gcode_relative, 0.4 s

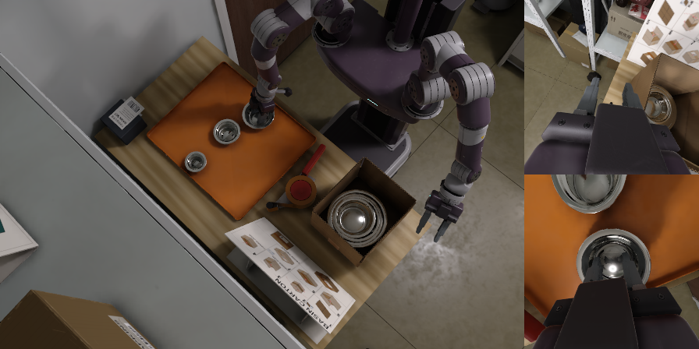R 376 -250 869, 30 -5 -95, -35 -93 -6, 38. L 369 467 1096, 74 19 -65, 26 -97 1, 45. Base. Camera 853 399 2649, -17 -26 -95, -69 72 -7

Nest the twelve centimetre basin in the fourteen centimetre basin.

T1 G91 G1 X-0.2 Y-0.1 Z-1.8
